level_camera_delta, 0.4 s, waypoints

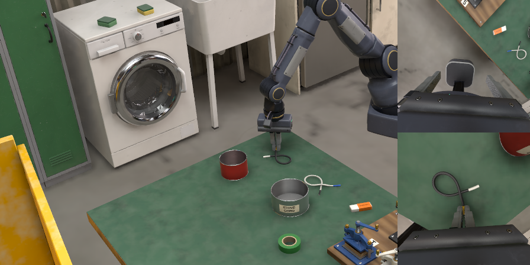R 130 1165 1767, 0 100 0, -97 0 26, 5. L 547 925 1498, 0 100 0, -94 0 34, 110. Camera 1177, -6 52 85, 99 12 0

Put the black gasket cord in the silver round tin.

R500492498500499500495 L500500500500500500500
